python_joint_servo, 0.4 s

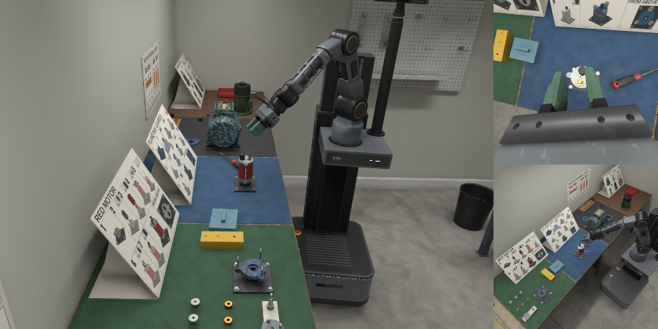R joints 50 14 116 -68 12 -102, 371 -424 251, 31 -67 -68, -91 -41 -1, 29. Torso joints 506. Base. Camera 1851 -347 840, -89 -6 -45, -8 100 4
arm.servo_j([0.867, 0.236, 2.019, -1.181, 0.215, -1.774])
arm.gripper.move(0.029)
torso.move(0.506)
base.move(0.000, 0.000, 0.000)

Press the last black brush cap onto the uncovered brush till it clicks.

base.move(-0.130, -0.002, 0.022)
